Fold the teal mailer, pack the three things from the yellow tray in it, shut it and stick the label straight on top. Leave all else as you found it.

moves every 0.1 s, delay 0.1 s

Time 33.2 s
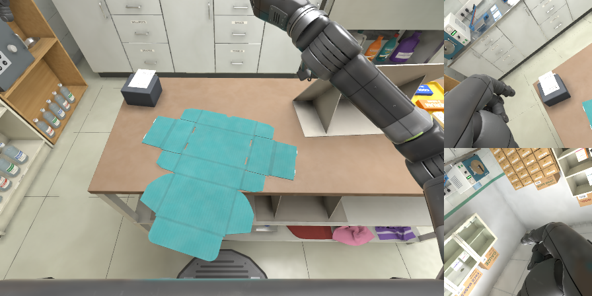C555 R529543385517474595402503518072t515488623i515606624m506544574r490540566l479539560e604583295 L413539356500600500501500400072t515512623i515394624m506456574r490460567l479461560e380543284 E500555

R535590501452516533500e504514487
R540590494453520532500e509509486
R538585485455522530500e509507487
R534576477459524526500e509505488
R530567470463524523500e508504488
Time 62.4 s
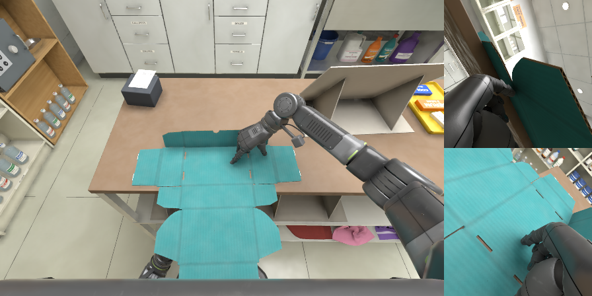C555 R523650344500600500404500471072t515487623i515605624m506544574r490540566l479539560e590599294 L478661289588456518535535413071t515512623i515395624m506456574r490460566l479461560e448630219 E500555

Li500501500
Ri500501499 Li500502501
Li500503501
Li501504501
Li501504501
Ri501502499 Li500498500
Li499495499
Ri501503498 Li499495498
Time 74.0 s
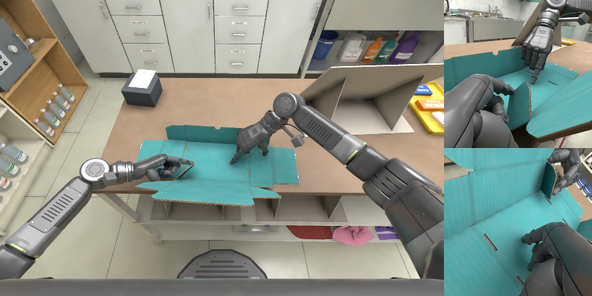C555 R523650344501600500404501471073t517488622i516608623m506544574r490540566l479539560e591599293 L469645320572564475449526418072t515512623i515392623m506456574r490460566l479461560e392612243 E500555

Li500501500
Ri500502499
Rt497504501 Li500502501
Rt497504500 Li500503501
Li500505502
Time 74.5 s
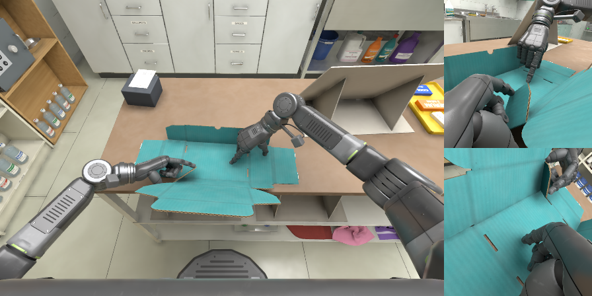C555 R523650344501600500404501471072t516488622i515607623m506544574r490540566l479539560e591599294 L470646319572565474447526419072t515512623i515393623m506456574r490460566l479461560e392612243 E500555

Rt496504500 Li500506502
Li500506502
Li500505501
Li500504501
Li500503501
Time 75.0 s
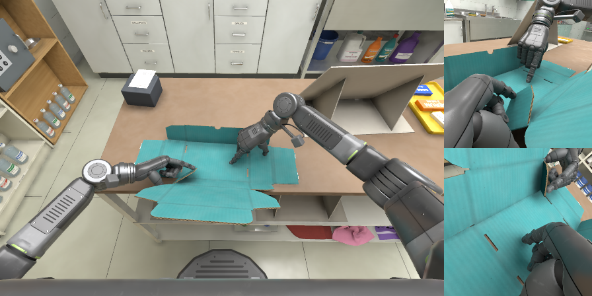C555 R523650344501600500404501471072t516489622i515608623m506544574r490540566l479539560e591599294 L470646319572565474447526419069t515512623i515400625m506456574r490460566l479461560e392612243 E500555

Li500503501
hold
Rt496504501
L498498501499500501500
L489492505497499502500i500501500
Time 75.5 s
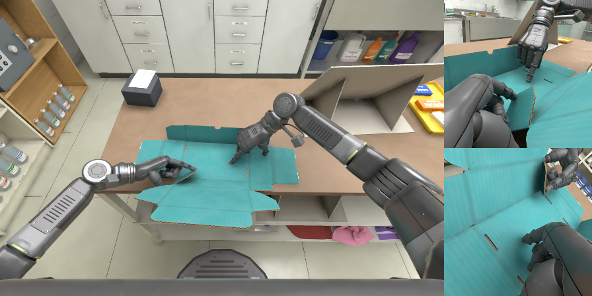C555 R523650344501600500404501471072t516488622i515608623m506544574r490540566l479539560e591599294 L470646319572565474447526419068t515512623i515402626m506456574r490460566l479461560e392612243 E500555

L479485510494498504500
L474480515493499505500
L475480519492500506500t500497501
Rt495504500 L481482522493501506500i500496499
L487485523495502507500i500497500
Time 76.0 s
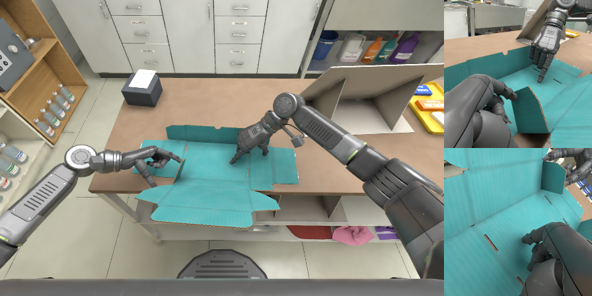C555 R523650344501600500404501471073t516488622i515608623m506544574r490540566l479539560e591599294 L460639324568567469447515416067t515511623i515403626m506456574r490460566l479461560e386605248 E500555

L491487523497503507500i500499500
L493487523497503508500t500496500i500503500
L493485528497505509500t500494501i500505501
L493483534498507511500t500485503i500514502m500500497r500500498l500500498
L493480543500509515500t500496500i500502500m500500501r500499500l501500500
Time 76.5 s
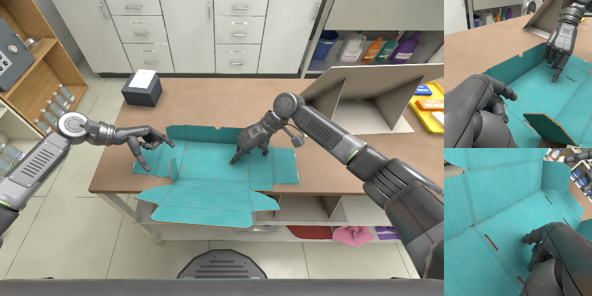C555 R523650344501600500404501471072t515489622i515608623m506544574r490540566l479539560e591599294 L453632336556572461442501419061t515505624i515403626m506456574r490460566l479461560e386600263 E500555

L494479548501511517500t500496500i500502500m500500501l501500500
L495484553499509515500t500487500i500511500m500500498r500499498l500500499
Ri500501499 L496495552496504511500t500502499i500497499m500500501r500500501l500500501
L498513536493499508500t500494500i500506500m500500499r500500499l500500499
L499525521492497505500t500509498i500490498m500500502r500501501l500500501
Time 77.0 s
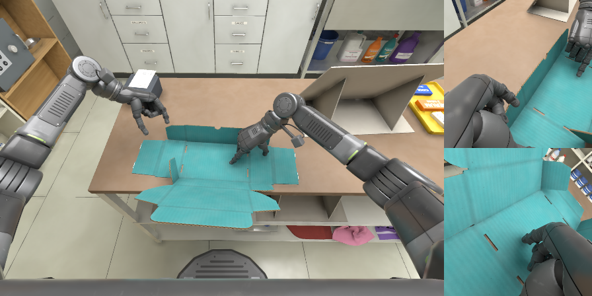C555 R523650344501600500404501471072t516489622i515608623m506544574r490540566l479539560e591599293 L448624359532582451432483428042t515492626i515415627m506457573r490459565l479461558e400589292 E500555

Rt494504500 L499520508495498503500t500506499i500494499
Ri500500499 Lr500500501
hold
L501500500
hold
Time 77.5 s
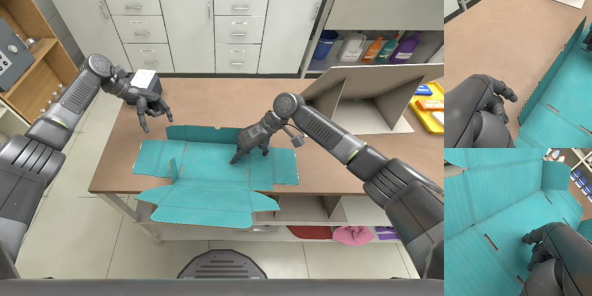C555 R523650344501600500404501471072t516489622i515608623m506544574r490540566l479539560e591599293 L448631365529579446435475428055t515501624i515406626m506457574r490460566l479461559e408587299 E500555

hold
Rt493504501
hold
hold
L500514499498497500500
Ri500501499 L500529498495495501500
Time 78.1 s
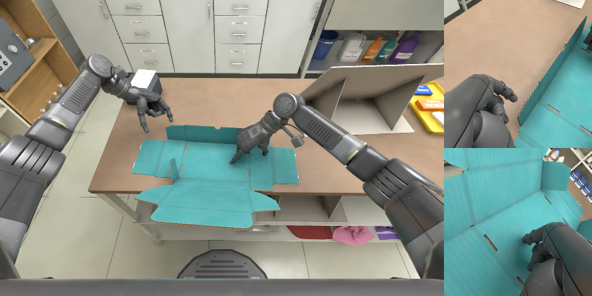C555 R523650344501600500404501471073t514488622i515607623m506544574r490540566l479539560e591599293 L448632365529579446435475428055t515501624i515406626m506457574r490460566l479461559e408587298 E500555

Ri500501499 L499535492494494500500
Rt496505500i500501499 L500529487495494500500
Ri500501499 L499515481494490500500
L502500478492486501500e474510474
L504493474491483501500
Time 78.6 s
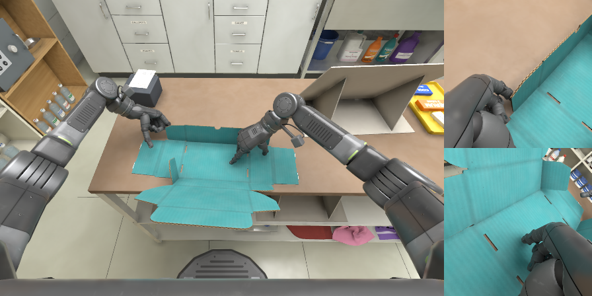C555 R523650344501600500404501471072t514488622i516608623m506544574r490540566l479539560e591599293 L448644358537573443446467423055t515501624i515406626m506457574r490460566l479461559e407594294 E500555

Rt496504501 L507491471490483501500
Rt497504501 L511491471490485500500i500501500
L516491472490487500500
L523492475491489500500i500503500
Ri499501499 L527494480493491499500
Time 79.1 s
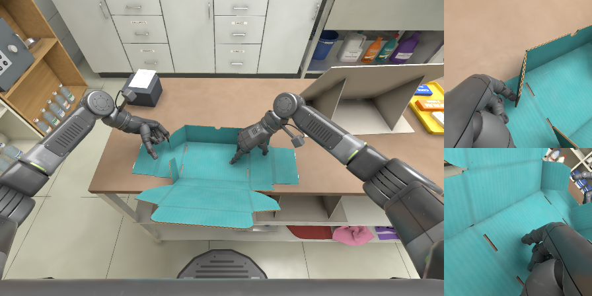C555 R523650344501600500404501471073t514488622i515607623m506544574r490540566l479539560e591599293 L454640344551564443469452418056t515501624i515404625m506457574r490460566l479461559e394597279 E500555

Rt498505501 L531497488497492497500
L533499494499492495500i501502501
L533501498502493495500
Ri500502499 L531502501503493494500
Rt499504501 L526504506505493495500
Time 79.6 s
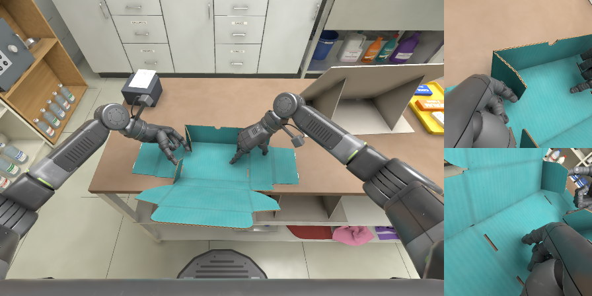C555 R523650344501600500404501471072t514488622i515607623m506544574r490540566l479539560e591599293 L470639340563559450478452415055t515501624i515407626m506457574r490460566l479461559e395601275 E500555

L521505511505494496500
L513504508i500499500
L505501504501499499500
Rt500504501 Li500498500
hold
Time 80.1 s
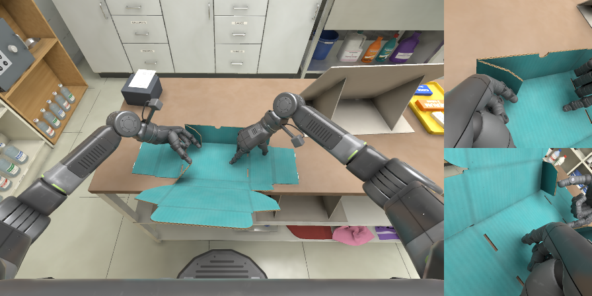C555 R523650344501600500404501471072t514488622i515608623m506544574r490540566l479539560e591599293 L477640343569558457481458411054t515501624i515407626m506457574r490460566l479461559e399605274 E500555

L500500500i500498499
Rt500504501 Li500498499
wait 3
Rt500504501 Lt499500500
hold
Rt501504501
Li500498500
L499498500t500499500i500501500
L491490497501499498500i500501500
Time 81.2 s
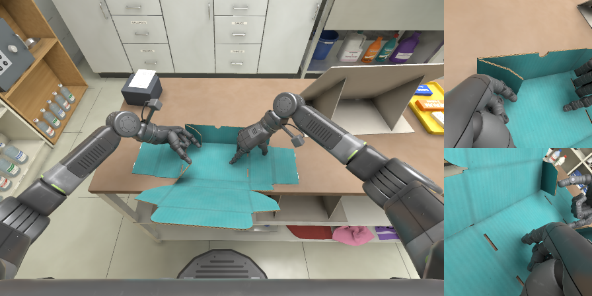C555 R523650344501600500404501470072t515489623i515608623m506544574r490540566l479539560e591599293 L477641343569558457481458411055t515501624i515405625m506457574r490460566l479461559e398605274 E500555

L482481494503499497500t500498500
L480473493506503498500t500493501i500506501m500500499r500500499l500500499
L484470493510508500500t500492501i500508501m500500497r500500498l500500498
Ri499501499 L489472495513514504500t500496500i500505500m500500498l500500499
L492478498514520507500t500504500i500496500m500500501r499500500
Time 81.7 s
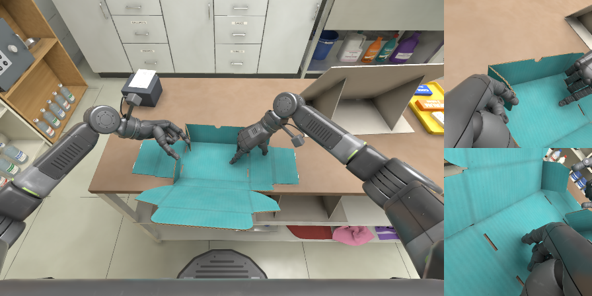C555 R523650344501600500405501470072t515489623i515608623m506544574r490540566l479539560e591599294 L469629340568562460475468409044t515494625i515413626m506456573r490460565l479461558e391601270 E500555

L493483500514524508500t500508499i500491499r500500502l500500502
Rt501503501 L495487500514525507500t500505499i500495499
L497490500514525507500t500506499i500495499r500500501
L500493499514525507500
Rt502504501 L504495498514525506500t500504500i500496500
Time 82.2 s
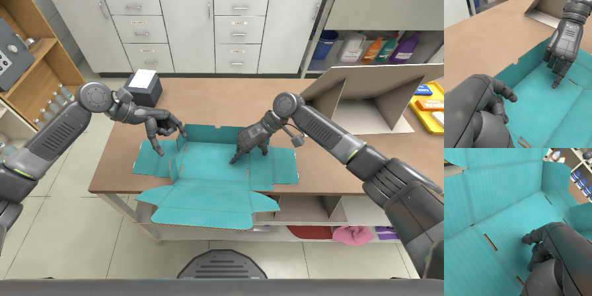C555 R523650344501600500405501470073t515488622i515607623m506544574r490540566l479539560e591599293 L465623339539580455441485421056t515502624i515405625m506457574r490460566l479461560e391596276 E500555

L507496498514525505500t500501500i500499500
Ri499502498 L510497499514525505500t500503500i500497500
L511497500514525504500t500501500i500499500e510494516
L510498502513526503500t500503500i500497500
L507498504513526502500t500501500i500499500
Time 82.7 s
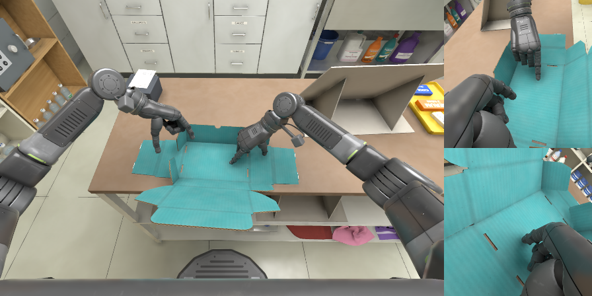C555 R523650344501600500405501470072t515489623i515608623m506544574r490540566l479539560e591599293 L467622339513593466412495453062t515506624i515401625m506457574r490460566l478461560e395593284 E500555

L505499506512527501500t500504500i500496500
L504500508512527500500t500501500i500499500
L504501510511527499500t500504499i500496499
L504501510509526499500t500503499
Ri499501499 L502500506505516500500
